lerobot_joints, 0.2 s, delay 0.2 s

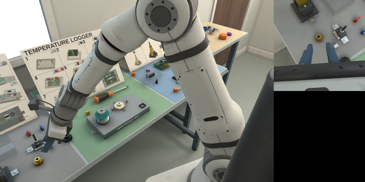R joints -49 22 119 65 20 87, 367 463 88, 8 56 -83, 99 -12 1, 33. Torso joints 412. Camera -158 328 644, 75 -28 -60, -36 -93 -1
{"j1.pos": -49.3, "j2.pos": 22.1, "j3.pos": 119.4, "j4.pos": 65.0, "j5.pos": 19.8, "j6.pos": 87.4, "grip.pos": 30, "t1.pos": 412.2}

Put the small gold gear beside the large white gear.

{"j1.pos": -50.7, "j2.pos": 25.4, "j3.pos": 117.2, "j4.pos": 68.0, "j5.pos": 19.2, "j6.pos": 84.7, "grip.pos": 30, "t1.pos": 412.3}
